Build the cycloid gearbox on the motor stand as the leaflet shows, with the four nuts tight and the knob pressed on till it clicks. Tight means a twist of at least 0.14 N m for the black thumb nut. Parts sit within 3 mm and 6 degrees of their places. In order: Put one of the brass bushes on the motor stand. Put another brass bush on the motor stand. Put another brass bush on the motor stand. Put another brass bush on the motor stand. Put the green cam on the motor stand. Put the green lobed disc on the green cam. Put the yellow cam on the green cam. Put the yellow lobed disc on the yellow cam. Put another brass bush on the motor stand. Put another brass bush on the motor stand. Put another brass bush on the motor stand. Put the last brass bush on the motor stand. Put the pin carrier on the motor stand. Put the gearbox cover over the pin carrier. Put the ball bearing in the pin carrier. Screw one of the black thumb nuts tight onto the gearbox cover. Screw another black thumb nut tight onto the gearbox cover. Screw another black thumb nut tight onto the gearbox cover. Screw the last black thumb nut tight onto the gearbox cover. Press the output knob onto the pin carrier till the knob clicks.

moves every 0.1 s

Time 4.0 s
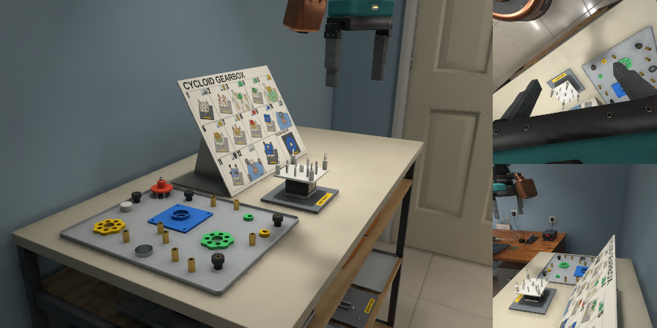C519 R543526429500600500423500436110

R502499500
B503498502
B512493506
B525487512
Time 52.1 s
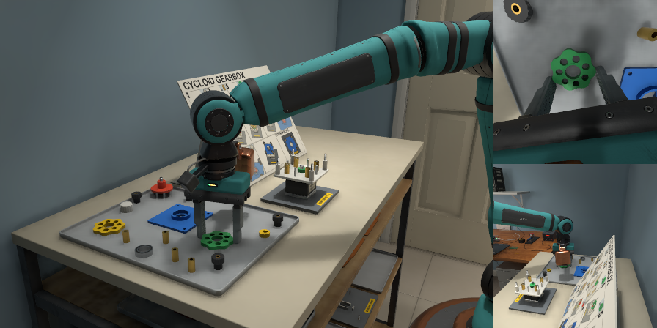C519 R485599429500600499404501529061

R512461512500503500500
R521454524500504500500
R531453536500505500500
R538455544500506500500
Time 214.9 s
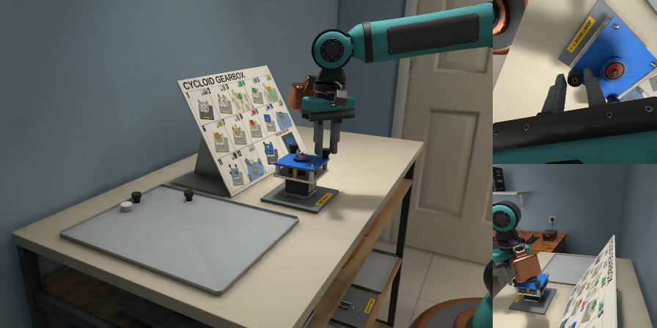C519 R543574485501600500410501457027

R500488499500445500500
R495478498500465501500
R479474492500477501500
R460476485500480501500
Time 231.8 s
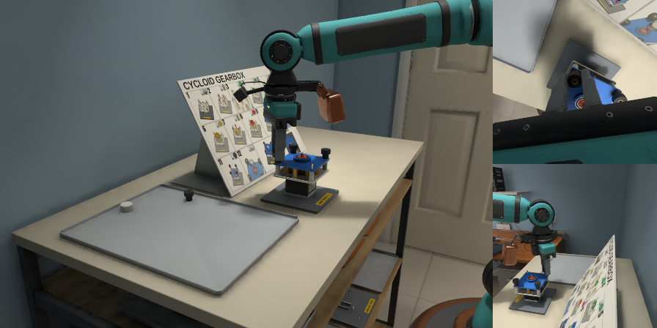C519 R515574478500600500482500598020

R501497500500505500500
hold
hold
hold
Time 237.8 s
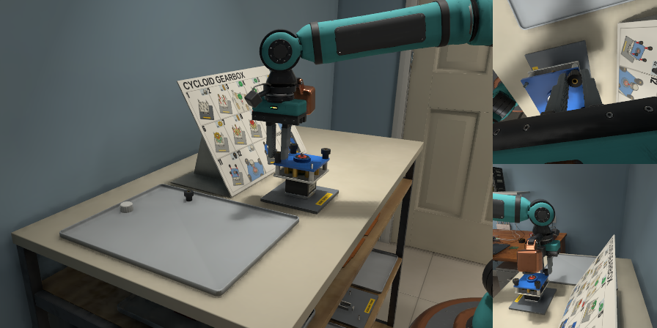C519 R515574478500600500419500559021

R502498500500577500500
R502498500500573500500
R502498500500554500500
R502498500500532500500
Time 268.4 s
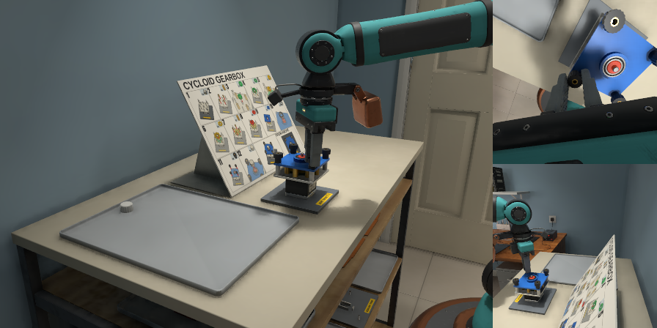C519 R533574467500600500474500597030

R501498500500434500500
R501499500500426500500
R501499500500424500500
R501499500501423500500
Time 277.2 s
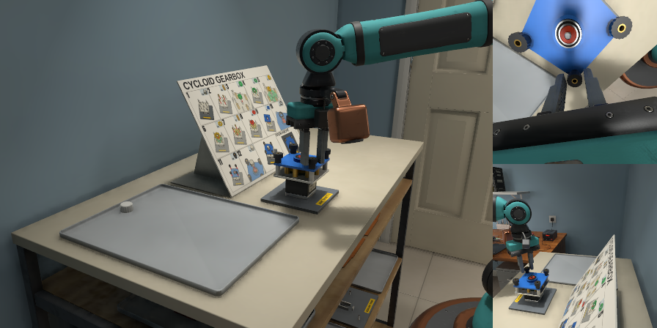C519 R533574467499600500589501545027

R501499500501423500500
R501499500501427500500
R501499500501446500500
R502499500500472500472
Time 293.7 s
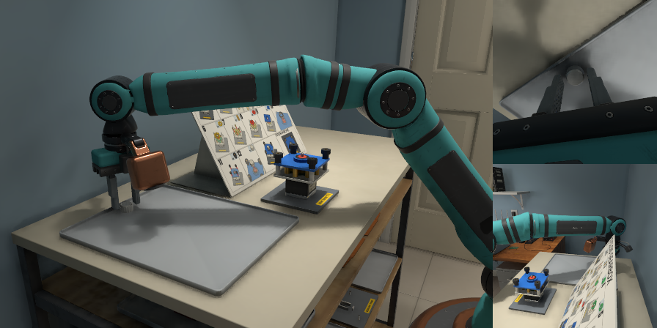C519 R432597462500600500577500563036

R501506500
hold
R501500500
R501499500500500500463
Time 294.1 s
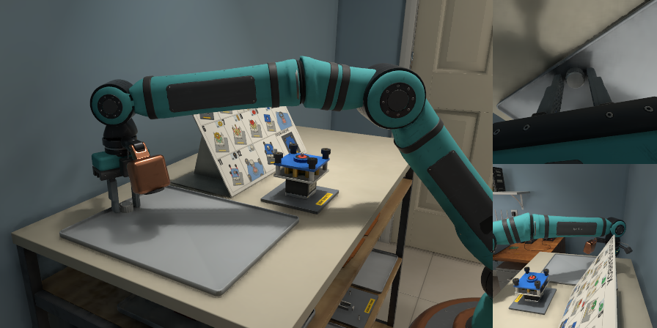C519 R432599462500600500577500563036

hold
hold
hold
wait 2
R502487500
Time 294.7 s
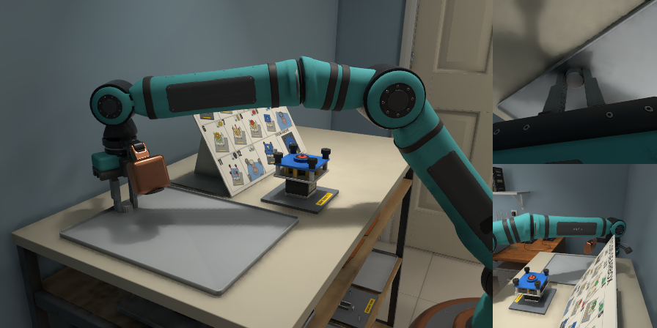C519 R431599462500600500577500563025

R505476500500502500500
R516463500500508500500
R530456499500514500500
R546456498500519500500
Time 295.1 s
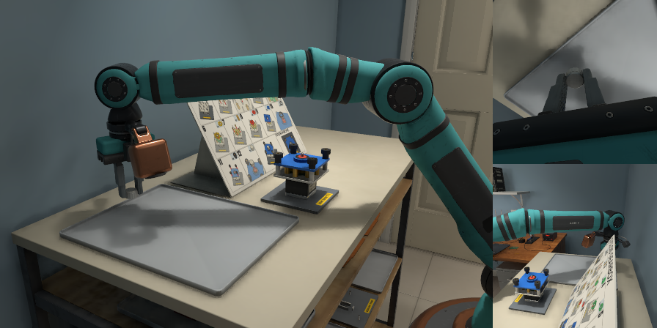C519 R436588462500600500583500556025

R557459498500522500500
R564464497500523500500
R567466498500523500500
R568468498500523500500
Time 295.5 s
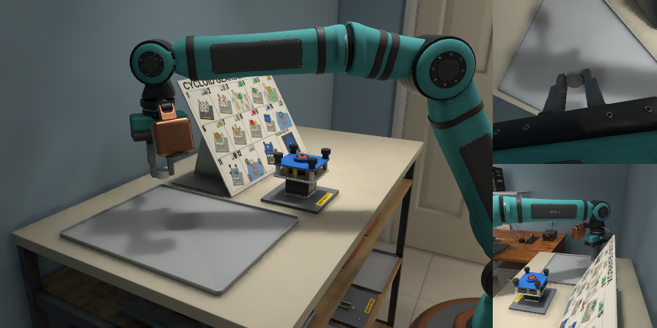C519 R455577461499600500594500534025

R569469499500523500500
R570471502499523500500
R571474506499523500500
R571478511499523499500
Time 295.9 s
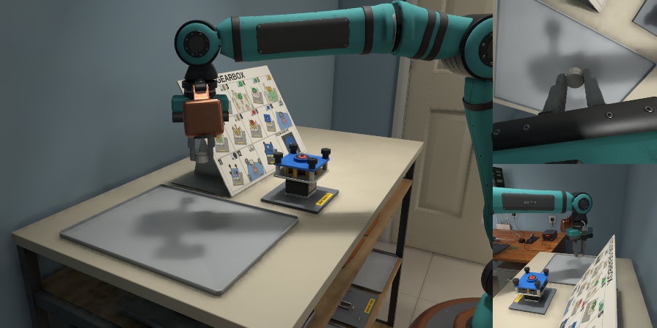C519 R477569461499600500600501510025

R571482515500523499500
R570486520500523499500
R570490524500523500500
R569494528500523500500
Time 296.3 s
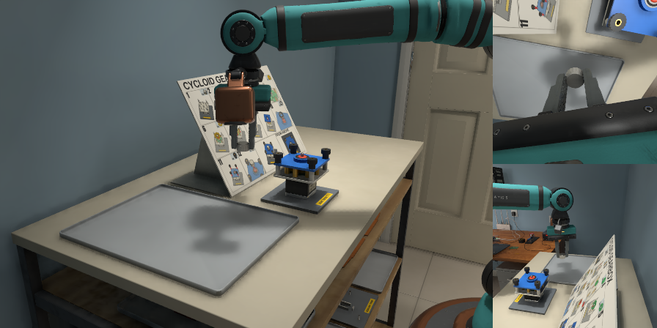C519 R498565467500600500599500485025

R569497530500523500500
R568499531500523500500
R566501530500523500500
R558504527501520500500
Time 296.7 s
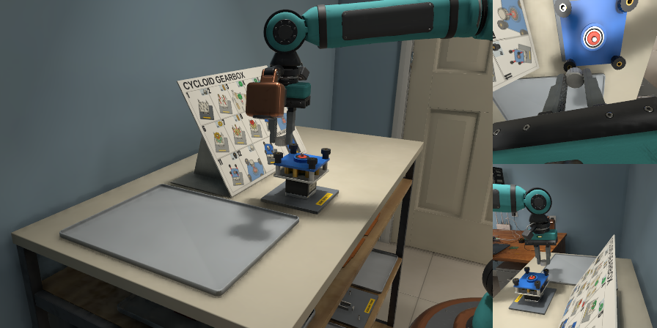C519 R519565477499600500592501461025

R547507521501516499500
R532509514501510499500
R519508508
R509506504500502500500
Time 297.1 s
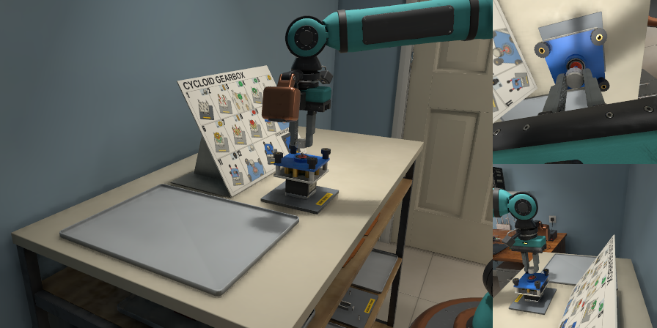C519 R529568481500600501587500451025

hold
hold
R502499500
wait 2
R502504499
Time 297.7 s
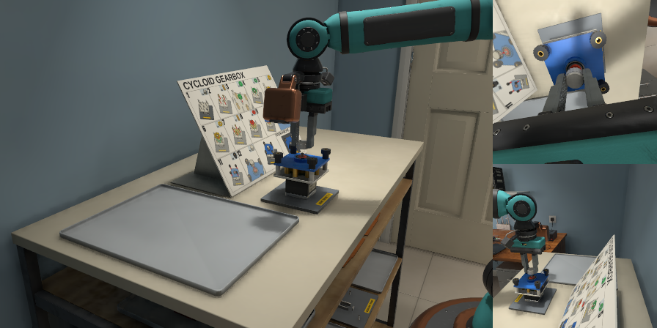C519 R529569481500600500587500450025

R502510499
R502513499
R502512500
R501510500
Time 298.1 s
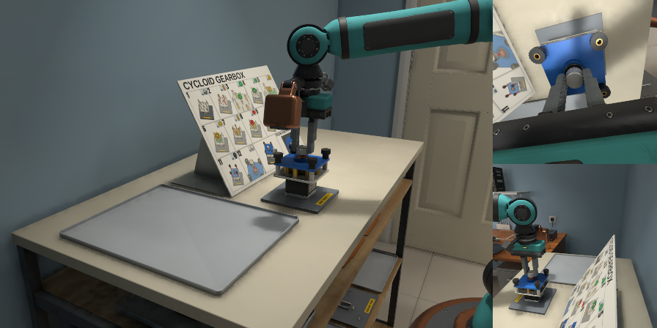C519 R529572481500600500587500450025

R501508500
R501505500
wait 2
R501500500
R501498500
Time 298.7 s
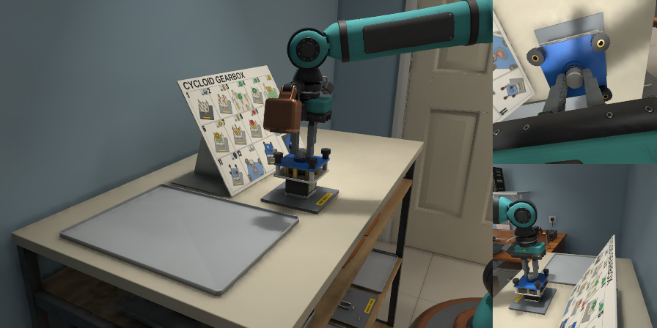C519 R529574481500600500587500451025

R501496500
R501495500
hold
hold
R502497500
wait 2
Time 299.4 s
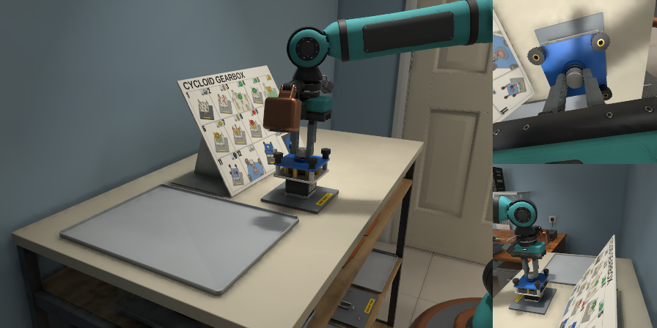C519 R529573481500600500587500451025

R502499500
R502501500500500500515
hold
hold
hold
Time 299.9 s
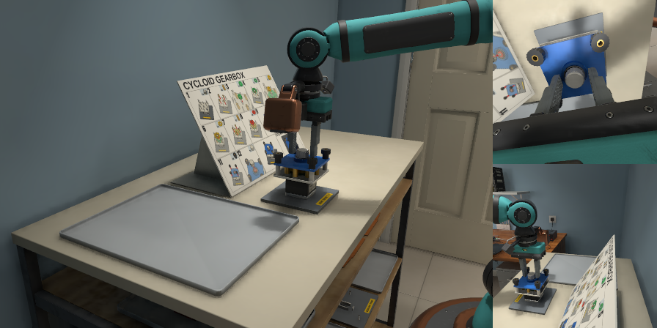C519 R529574481500600500587500451040

R501498500
R501488500
R501475500500500500509
R503456500
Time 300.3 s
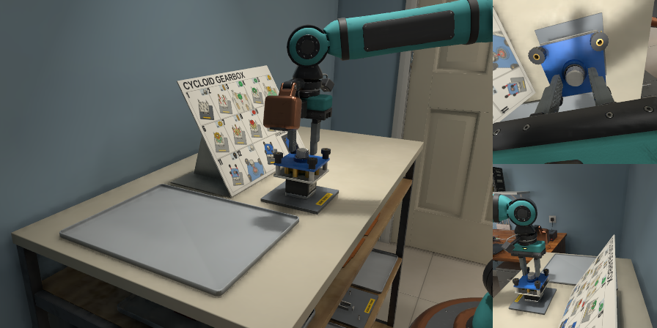C519 R529571481500600500587500451043

R507442500500500500526
R518439499
R530445498500500500508
R533458497
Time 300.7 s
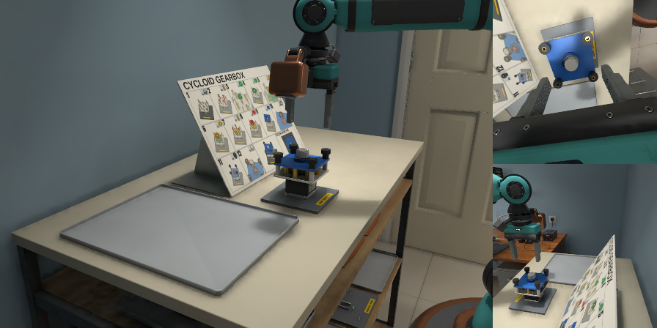C519 R533554481500600500587500451077

R531471497500500500503
R522483498
R515490499
hold
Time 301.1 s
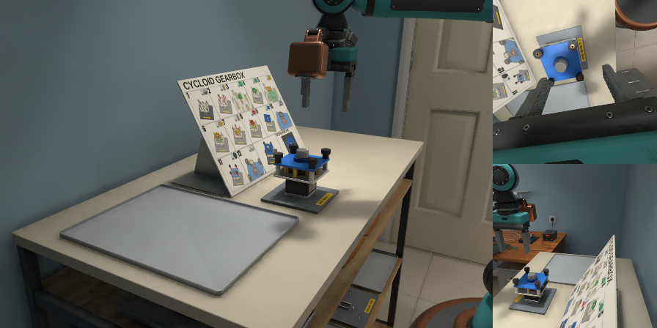C519 R541547480500600500587500451080

hold
hold
hold
hold
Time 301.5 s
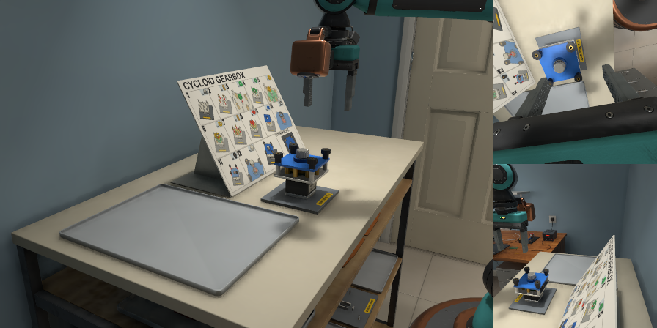C519 R542546480500600500587500451080

hold
hold
hold
hold
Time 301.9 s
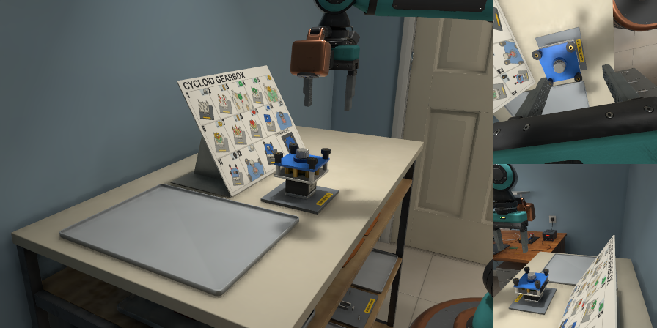C519 R542546480500600500587500451080

done
